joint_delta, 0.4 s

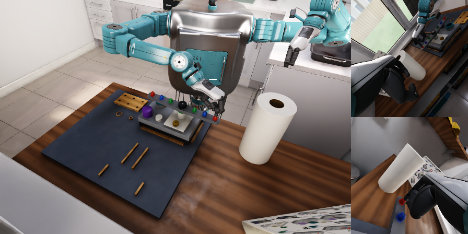R joints 103 27 -96 104 72 -37 30, 499 51 154, 13 22 -97, 49 83 26, 0, tips 21 44 80, 17 48 124, 6 44 74. L joints 122 89 -72 135 109 -85 21, 329 298 280, 0 0 -100, -87 50 0, 12, tips 17 -27 106, 18 -66 108, 7 -43 74. Torso joints 308. Base. Camera 1066 -28 650, -72 -9 -68, -14 99 2

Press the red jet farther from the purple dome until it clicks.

R518503510501535479484500t500500500i499501500m500500500 L501500501500501499501501t500500500i501500500m500500500 B500500500
